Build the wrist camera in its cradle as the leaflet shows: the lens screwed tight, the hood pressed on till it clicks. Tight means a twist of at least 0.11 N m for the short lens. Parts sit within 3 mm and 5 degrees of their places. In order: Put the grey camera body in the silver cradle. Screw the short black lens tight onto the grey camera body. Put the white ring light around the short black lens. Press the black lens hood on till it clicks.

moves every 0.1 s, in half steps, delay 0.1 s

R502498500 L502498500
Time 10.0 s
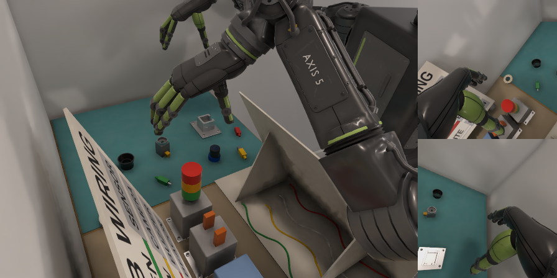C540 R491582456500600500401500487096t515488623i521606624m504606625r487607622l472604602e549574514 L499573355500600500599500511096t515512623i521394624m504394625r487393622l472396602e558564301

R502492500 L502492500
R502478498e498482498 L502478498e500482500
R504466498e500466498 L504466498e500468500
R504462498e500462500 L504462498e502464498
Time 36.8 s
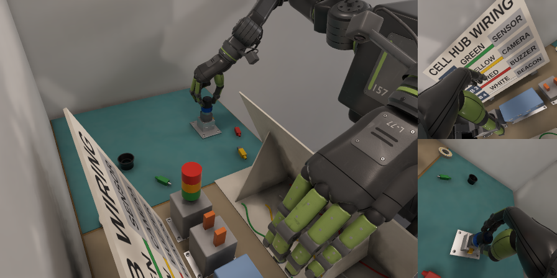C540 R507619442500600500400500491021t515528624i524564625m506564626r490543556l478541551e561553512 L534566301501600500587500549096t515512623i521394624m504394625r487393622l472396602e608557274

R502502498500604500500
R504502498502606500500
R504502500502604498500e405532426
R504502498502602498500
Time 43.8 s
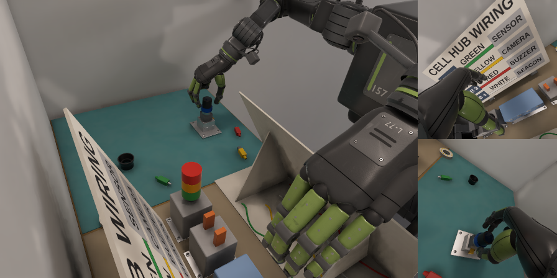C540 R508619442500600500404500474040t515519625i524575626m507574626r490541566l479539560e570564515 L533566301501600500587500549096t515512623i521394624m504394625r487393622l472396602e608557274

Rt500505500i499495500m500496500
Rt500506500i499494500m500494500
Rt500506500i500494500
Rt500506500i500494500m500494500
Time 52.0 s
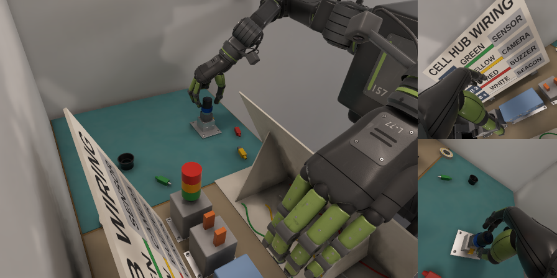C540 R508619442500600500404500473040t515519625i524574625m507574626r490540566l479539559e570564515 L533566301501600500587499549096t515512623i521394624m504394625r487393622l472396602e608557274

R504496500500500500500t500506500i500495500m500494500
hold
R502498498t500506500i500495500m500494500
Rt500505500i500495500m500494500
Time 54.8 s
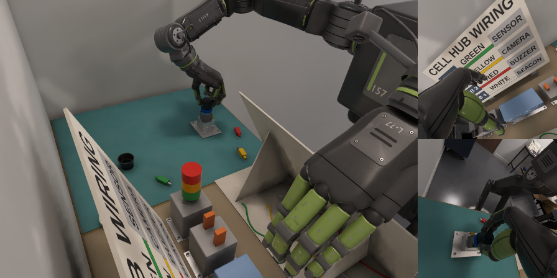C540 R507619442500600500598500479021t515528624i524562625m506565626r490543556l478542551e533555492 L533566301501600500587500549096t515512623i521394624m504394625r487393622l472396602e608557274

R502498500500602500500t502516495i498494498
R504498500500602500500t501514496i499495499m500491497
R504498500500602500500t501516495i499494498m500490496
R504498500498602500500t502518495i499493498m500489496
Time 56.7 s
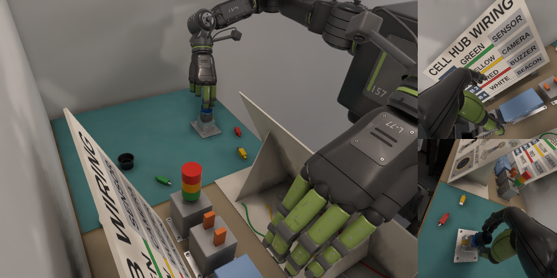C540 R508619442500600500512500401040t515519624i524573625m506574625r490542558l478541553e559560512 L533566301501600500587500549096t515512623i521394624m504394625r487393622l472396602e608557274

R504498500500496500500r500498506l500499503
R504498500500482500500r500499505l500500503
R502498500500464500500l500500502
R502496500500434502500r500500502
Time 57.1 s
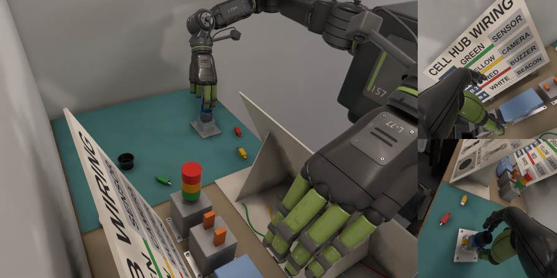C540 R508619442500600500525500403040t515519624i524574625m506575625r490540565l478540558e556560510 L534566301501600500587500549096t515512623i521394624m504394625r487393622l472396602e608557274

R502496498500410502500
R502498498500400500500l501499501e420484445
R502498498502398500500
R504498500502398500500
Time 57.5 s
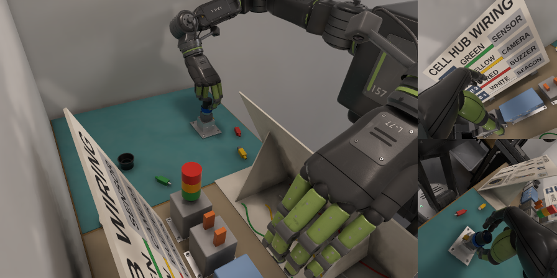C540 R507619442500600499576499435040t515519624i524574625m506575625r490540566l479539559e541557500 L533566301501600500587500549096t515512623i521394624m504394625r487393622l472396602e608556274

R504498500502396500500
R504498500502396502500
R504498500502398502500e459480448 Le498500498
R504498500502398500500
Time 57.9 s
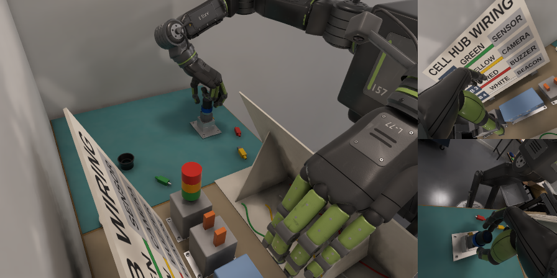C540 R508619442500600499600500506040t515519624i524574625m506575625r490540566l479539559e530555489 L533566301501600500587500549096t515512623i521394624m504394625r487393622l472396602e608556274

R502496500500398500500
R504498500500396500500
R504498500500398502500e489490481
R502498498500398502500
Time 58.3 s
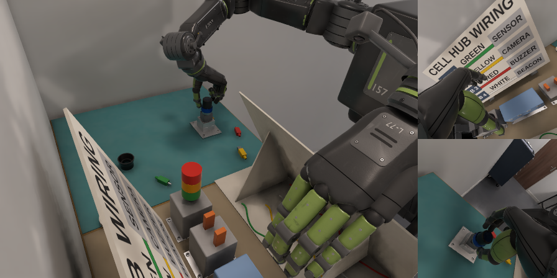C540 R508619442500600499568500574040t515519624i524574625m506575625r490540566l479539559e527553484 L533566301501600500587500549096t515512623i521394624m504394625r487393622l472396602e608557274

R502496500502398502500
R504496500502398500500
R504498500500398500500
R502498500500398500500e526498534
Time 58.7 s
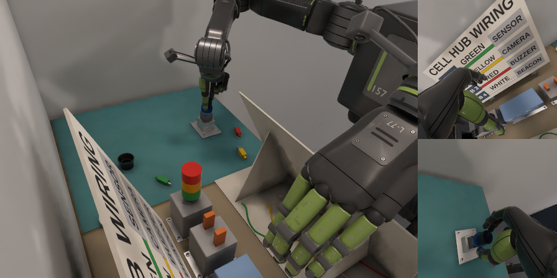C540 R508619442500600500498500600040t515519624i524574625m506575625r490540566l479539559e529553487 L534566300501600500587500549096t515512623i521394624m504394625r487393622l472396602e608557274

R502498500500398500500
R504498498500400500500
R504500498498398502500
R502498500498398502500
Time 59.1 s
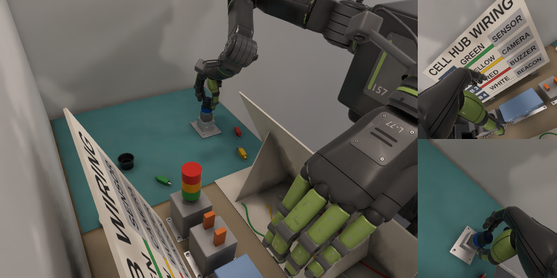C540 R508619442501600500429501571040t515519624i524574625m506575625r490540566l479539559e540555500 L533566301501600500587500549096t515512623i521394624m504394625r487393622l472396602e608557274

R504498500498398502500e613542575
R502498500498398502500
R502498500498404502500
R500496502498428502500
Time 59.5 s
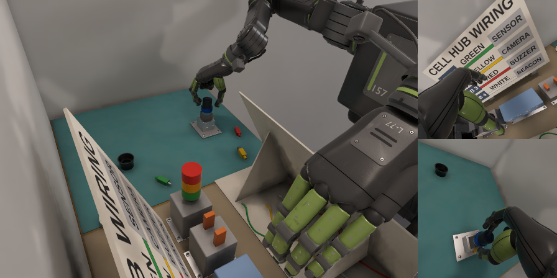C540 R508619442501600500400501503040t515519624i524574625m506575625r490540566l479539559e564563513 L534566301501600500587500549096t515512623i521394624m504394625r487393622l472396602e608557274

R500496502498454502500
R500496500498478500500
hold
R502498500500500500500
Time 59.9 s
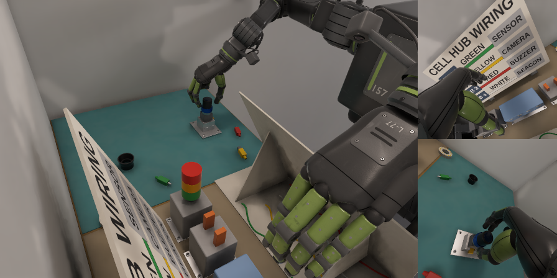C540 R508619442500600500404500473040t515519624i524574625m506575625r490540566l479539559e570564515 L533566301501600500587500549096t515512623i521394624m504394625r487393622l472396602e608557274

hold
Rt500505500i500496500m500496500
hold
Rt500505500i500496500m500496500
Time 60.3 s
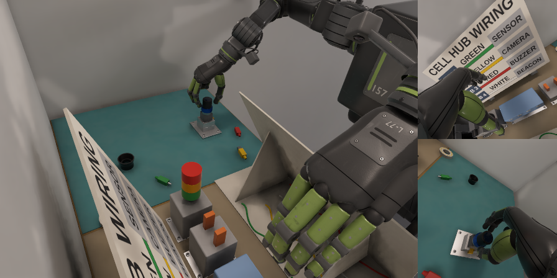C540 R508619442500600500404500473034t515522624i524571625m506572625r490540566l479539559e570564515 L533566301501600500587500549096t515512623i521394624m504394625r487393622l472396602e608557274

Rt500504500i500496500m500496500
Rt500504500i500496500m500496500
Rt500504500i500496500m500496500
Rt500504500i500496500m500496500
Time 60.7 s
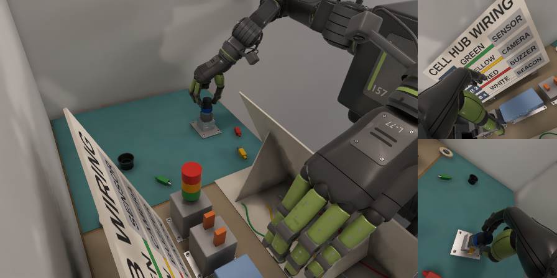C540 R508619442500600500404500473025t515527624i524566625m506567625r490540566l479539559e570564515 L533566301501600500587500549096t515512623i521394624m504394625r487393622l472396602e608557274

Rt500499500i500496500m500496500
R502498500500504500500t500501500i500501500m499500500
R504500500500516500500t501513497i499496499m500496499r500500499l500500499
R504500498500536500500t502525492i498492497m500492496r500500497l500500497
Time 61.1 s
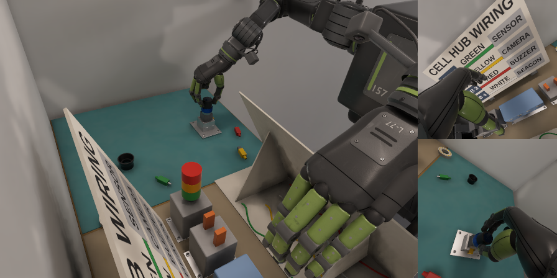C540 R508619442500600500402500478023t515527624i524565625m506566625r490540566l479539559e569564515 L533566301501600500587500549096t515512623i521394624m504394625r487393622l472396602e608557274

R502500498500564500500t503529490i498487496m500487495
R502500500500586500500t503526490m499487494r500500497l501501497
R502500500502598500500t504527490i498486495m499486494r500500497
R502498500502602498500r500500497l501501498
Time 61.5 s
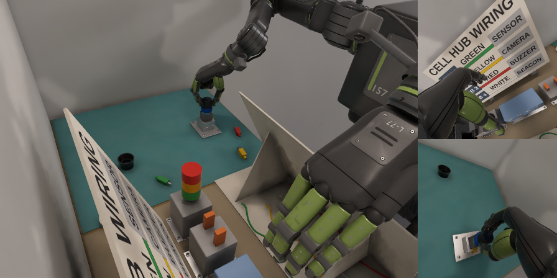C540 R508619442500600499406500535020t514530624i524565625m506566625r490540562l479540555e551559507 L534566301501600500587500549096t515512623i521394624m504394625r487393622l472396602e608557274

R502498500502604498500i498486496r500500497l500500498
R502498500502604498500e413474419
R502498500502604498500m500487495r500501497l500500498
R504498500502604498500
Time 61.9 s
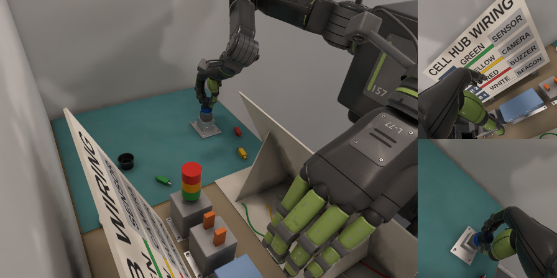C540 R507619442500600499466501594020t514529624i524564625m506565625r491541558l479540553e533554492 L533566301501600500587500549096t515512623i521394624m504394625r487393622l472396602e608557274

R504498500502604498500e461488446
R504498500502604498500r499501499l500501499e471484458
R502498500500604500500
R502498500500602500500
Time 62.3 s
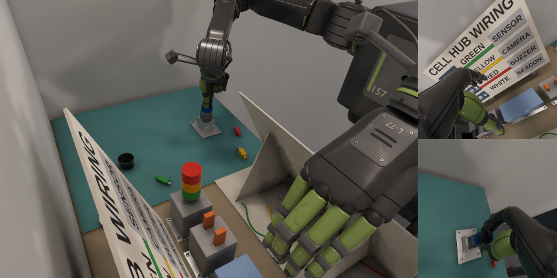C540 R507619442500600500532500595020t515529624i524564625m507566625r490541557l479541551e527552484 L533566300501600500587500549096t515512623i521394624m504394625r487393622l472396602e608557274

R504498500500602500500r500502499l500501499
R504498500498602500500e504500506
R502498500498602500500
R502498500498602500500
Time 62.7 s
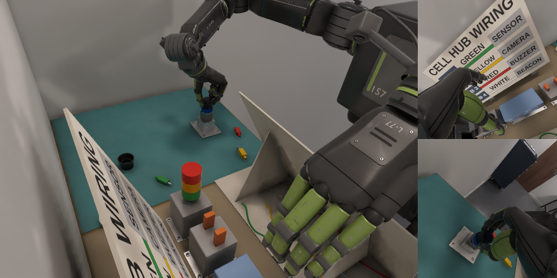C540 R507619442500600500593500538020t515529624i524564625m507566625r490543556l478542551e528553486 L533566301501600500587500549096t515512623i521394624m504394625r487393622l472396602e608557274

R504498500500602500500
R504498500500602500500
R502498500498602500500
R502498500498602500500
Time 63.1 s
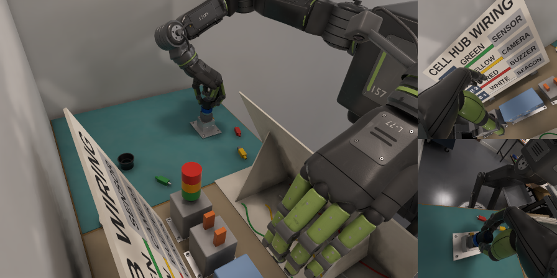C540 R507619442500600500596500472020t515529624i524564625m507566625r490543556l478542551e535556495 L533566301501600500587500549096t515512623i521394624m504394625r487393622l472396602e608557274

R502498500500602500500
R502498500500602500500
R502498500498602500500
R502498498498596500500
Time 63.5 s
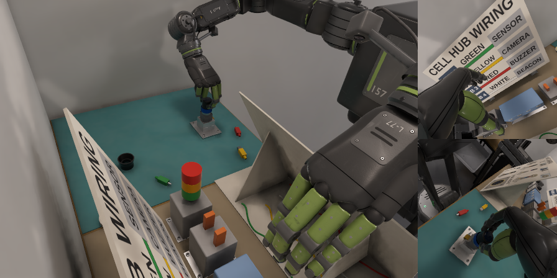C540 R508619442500600500550500414020t512530624i524564625m507566625r490543556l478542551e550559507 L534566301501600500587500549096t515512623i521394624m504394625r487393622l472396602e608557274

R502496498498576500500
R502496498498550500500t510526490m499484493
R500498498500524502500
R500496498500508502500t513527490i497489496m498484493
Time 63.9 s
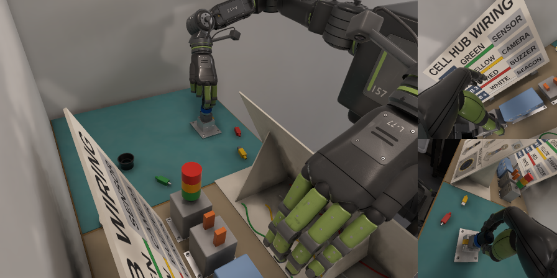C540 R508619442500600500513500401020t509530624i525562625m508567625r490543556l478542551e559560512 L534566301501600500587500549096t515512623i521394624m504394625r487393622l472396602e608557274

hold
Rt514527490
Rt511521493i498492497m500488495
Rt504507499i499497499m500496499
R500498498t499499500i500501500m500501500
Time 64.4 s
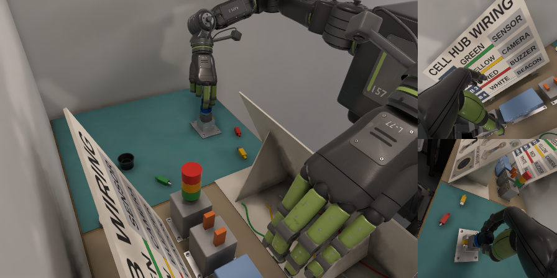C540 R508619442500600500512500401020t510529624i524562625m506567625r490543556l478542551e559560512 L533566301501600500587500549096t515512623i521394624m504394625r487393622l472396602e608557274

Rt499497500i500503500m500503500
Rt500496500i500505500m500505500
Rt503483500i501518500m500516500r500498504l500498504
R504498500t505476500i499526500m500521500r500499503l500499503
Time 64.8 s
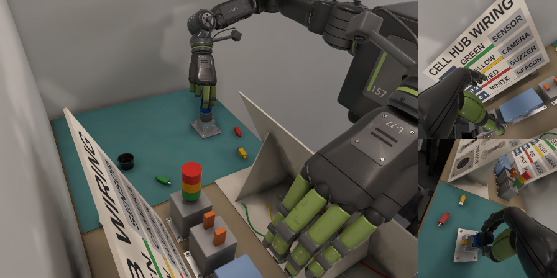C540 R507619442500600500512500401029t509525624i524567625m506571626r490543556l478542551e559560512 L533566301501600500587500549096t515512623i521394624m504394625r487393622l472396602e608557274

Rt504482500i499519500m500515500r500498506l501498506
Rt503492500r500499504l500499503
Rr500500504l500500503
Rr500500502l500500502
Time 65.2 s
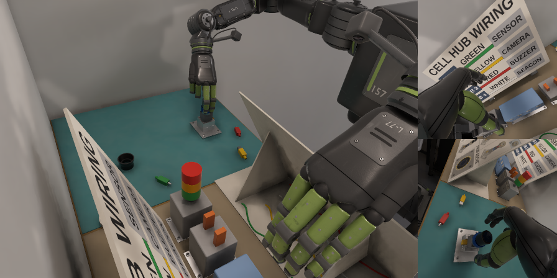C540 R508619442500600500512500401070t514504624i524589625m506589626r490541563l478540557e559560512 L533566301501600500587500549096t515512623i521394624m504394625r487393622l472396602e608557274

Rr500500502
Rr500500502l501500501
R502496500r500500502l501500501
R502492500r500499501
R502474498
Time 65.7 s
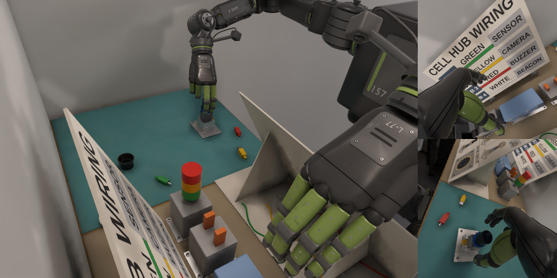C540 R507619442500600500512500401070t515504624i524589625m506589626r490541566l479539559e559560512 L533566301501600500587500549096t515512623i521394624m504394625r487393622l472396602e608557274

R500456492
R488448473l500500501
R475454449500502500500
R462474428500506500500
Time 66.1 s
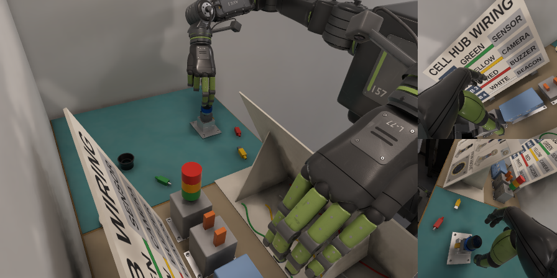C540 R503609435500600500511500401070t515504624i524589625m506589626r490540566l479539560e555559509 L534566301501600500587500549096t515512623i521394624m504394625r487393622l472396602e608557274

R453498415500512500500
R451514413500516500500e427484446
R451518413500516500500
R453518413500516502500
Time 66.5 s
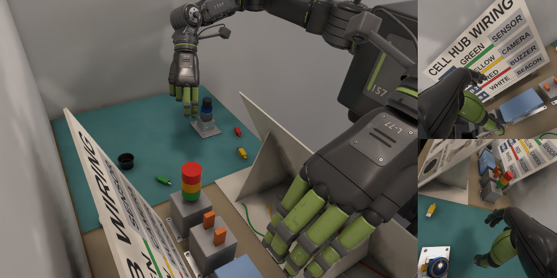C540 R493611418501600500502500400070t515504624i524589625m506589626r490540566l479539560e539556498 L533566301501600500587500549096t515512623i521394624m504394625r487393622l472396602e608556274

R453520415500516502500
R453518415500516502500e441488427 Le498500498
R451520413500516502500e445488423
R451518413498516502500e451494421
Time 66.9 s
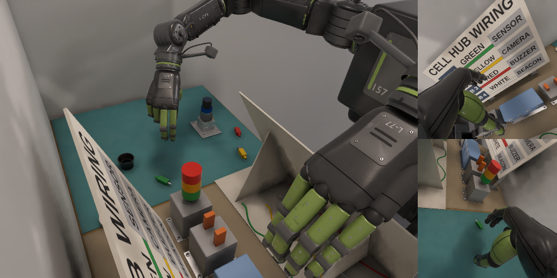C540 R481617397501600500489500401070t515504624i524589625m506589626r490540566l479539560e526554483 L533566301501600500587500549096t515512623i521394624m504394625r487393622l472396602e608557274

R451520415498516502500
R451518415500516504500
R451518413500516502500
R451518413500516502500
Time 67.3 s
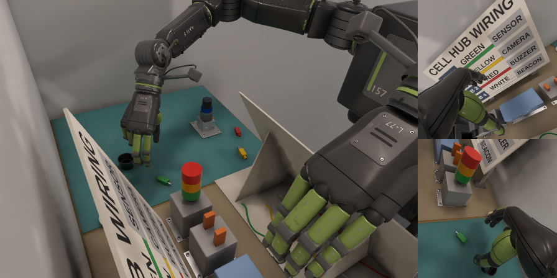C540 R471621380501600500479500402070t515504624i524589625m506589626r490540566l479539560e517555464 L533566301501600500587500549096t515512623i521394624m504394625r487393622l472396602e608557274

R451518415500516502500
R451522415500516502500
R451524417498516504500
R455530427
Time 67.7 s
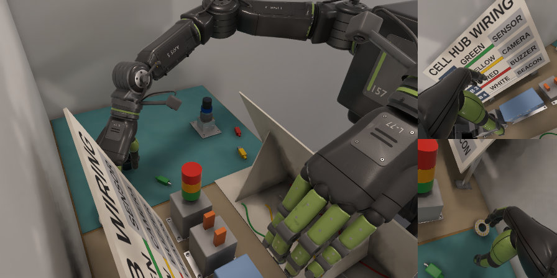C540 R460626362501600500468500405070t515504624i524589625m506589626r490540566l479539560e513560442 L533566300501600500587500549096t515512623i521394624m504394625r487393622l472396602e608557274

R464536440500504502500
R480540465
R491536487
R496520500
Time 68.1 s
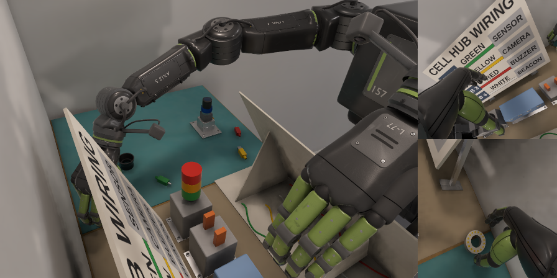C540 R454634352501600500466500406070t515504624i524589625m506589626r490540566l479539560e515568426 L534566300501600500587500549096t515512623i521394624m504394625r487393622l472396602e608557274

hold
R502498504
hold
hold
hold
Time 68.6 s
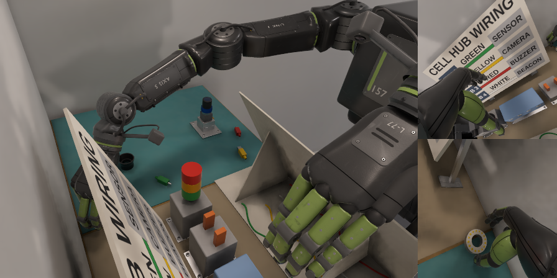C540 R454635353500600500466500406070t515504624i524589625m506589626r490540566l479539560e515569425 L534566300501600500587500549096t515512623i521394624m504394625r487393622l472396602e608557274

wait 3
R508506504
R512516505
R512522505
R508522502
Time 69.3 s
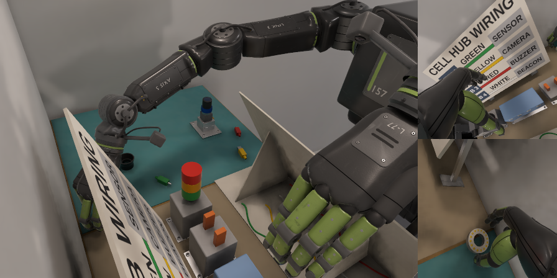C540 R455638353500600500466500406070t515504624i524589625m506589626r490540566l479539560e515570426 L534566300501600500587500549096t515512623i521394624m504394625r487393622l472396602e608557274

R506520500
R504512500
R502504502500502502500
R504500504
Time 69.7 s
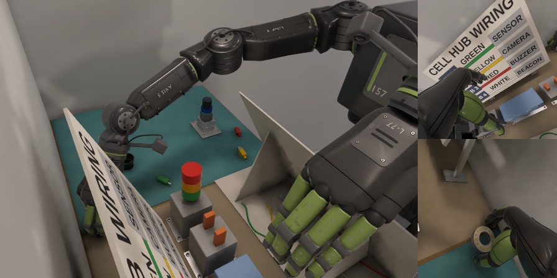C540 R455642353500600500466500406070t515504624i524589625m506589626r490540566l479539560e515572425 L534566300501600500587500549096t515512623i521394624m504394625r487393622l472396602e608557274

hold
hold
Rt500505500i500494500m500495499
hold
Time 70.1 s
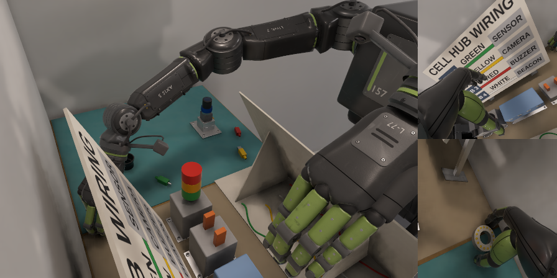C540 R456642353500600500465500406070t515504624i524589625m506589626r490540566l479539560e515572426 L534566300501600500587500549096t515512623i521394624m504394625r487393622l472396602e608557274

Rt500505500i500494500m500495500
Rt500505500i500495500m500495500
Ri500495500m500495500
Rt500504500i500495500m500495500
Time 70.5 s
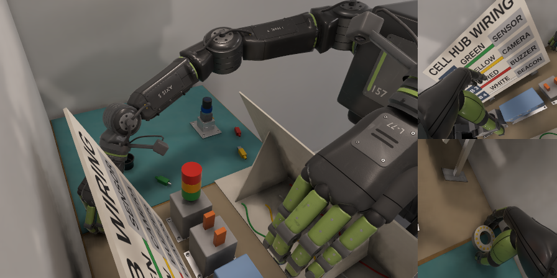C540 R456642353500600500465500406055t515511624i524581625m506582625r490540566l479539560e515572426 L534566300501600500587500549096t515512623i521394624m504394625r487393622l472396602e608557274

Rt500504500i500495500m500495500
Rt500499500i500500501m500495500
Rt500502500i500499500m500499500
Rt501510499i499496499m500498499r500501499l500500498
